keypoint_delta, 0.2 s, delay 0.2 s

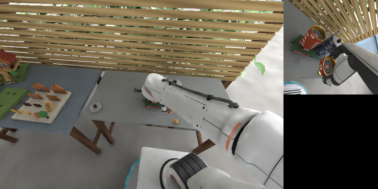R 161 544 370, 25 96 -12, 49 -2 87, 84, tips 22 13 177, 34 118 178, 9 118 178, -14 60 80, -31 59 72. Base. Camera 736, 0 77 63, 100 0 0

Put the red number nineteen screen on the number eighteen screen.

R430457547530500517475503508t501528497i499486499m500485497r500502499l501499501 B500500500
